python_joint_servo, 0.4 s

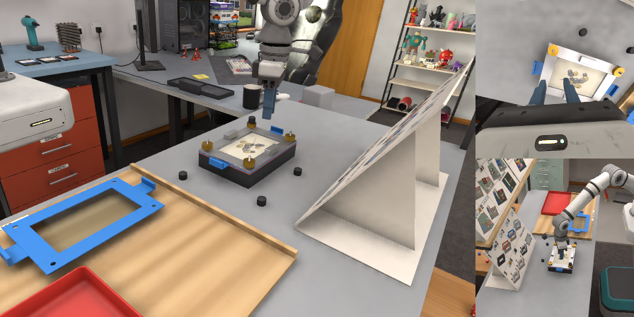R joints -40 52 70 0 58 23, 578 429 110, 0 0 -100, 29 -96 0, 34. Torso joints 569. Base. Camera 881 -238 369, -44 77 -47, 85 52 6
arm.servo_j([-0.692, 0.904, 1.224, -0.003, 1.014, 0.403])
arm.gripper.move(0.034)
torso.move(0.569)
base.move(0.000, 0.000, 0.000)

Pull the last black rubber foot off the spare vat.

arm.servo_j([-0.773, 0.854, 1.338, 0.001, 0.952, 0.481])
